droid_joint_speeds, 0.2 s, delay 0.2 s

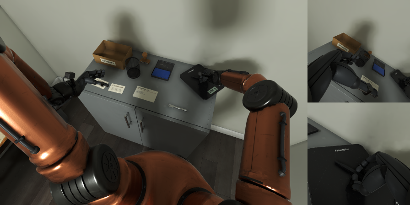R joints 4 79 7 60 -34 4 31, 684 -40 16, 1 39 -92, 100 -4 -1, 4, tips 15 25 90, 16 45 91, 6 38 53, -9 36 46. L joints 35 18 -28 137 102 60 -81, 364 353 232, 55 -75 -36, -73 -65 24, 81, tips 13 10 103, 18 -89 104, 3 -89 105, -11 -90 102. Torso joints 163. Camera 43 23 736, 48 17 -86, 33 -94 0

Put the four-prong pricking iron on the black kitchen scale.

[-0.08, -0.13, -0.11, 0.19, 0.05, -0.08, 0.07, 0.75, -0.005, 0.001, 0.001, 0.002, -0.006, 0.000, 0.000, 0.004, 0.013, 0.000, 0.004, 0.013, 0.00, 0.00, 0.00, 0.00, 0.00, 0.00, 0.00, 0.00, 0.000, 0.000, 0.000, 0.000, 0.000, 0.000, 0.000, 0.000, 0.000, 0.000, 0.000, 0.000, 0.000]
